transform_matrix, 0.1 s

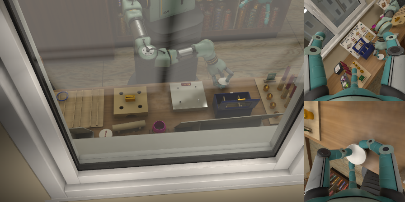R 531 86 26, 31 39 -87, -54 -68 -50, 39, tips 0 -14 137, 31 3 142, -35 11 145. L 434 275 350, 60 -79 -7, -79 -59 -15, 142, tips 0 82 147, 71 -41 147, -71 -41 147. Base. Camera 1416 -694 1294, -57 24 -78, 41 91 -2
right matrix: 0.781 -0.541 0.312 0.531 -0.625 -0.676 0.391 0.086 0.000 -0.500 -0.866 0.026; gripper: 0.039; thumb: 0.000 -0.014 0.137; index: 0.031 0.003 0.142; middle: -0.035 0.011 0.145
left matrix: -0.078 -0.793 0.604 0.434 -0.148 -0.590 -0.794 0.275 0.986 -0.151 -0.071 0.350; gripper: 0.142; thumb: 0.000 0.082 0.147; index: 0.071 -0.041 0.147; middle: -0.071 -0.041 0.147
base: 0.000 0.000 0.000

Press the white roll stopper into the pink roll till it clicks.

right matrix: 0.780 -0.540 0.316 0.530 -0.626 -0.674 0.392 0.086 0.002 -0.504 -0.864 0.026; gripper: 0.031; thumb: 0.000 -0.037 0.147; index: 0.032 0.017 0.147; middle: -0.031 0.015 0.147
left matrix: -0.079 -0.793 0.604 0.434 -0.148 -0.590 -0.794 0.275 0.986 -0.152 -0.071 0.350
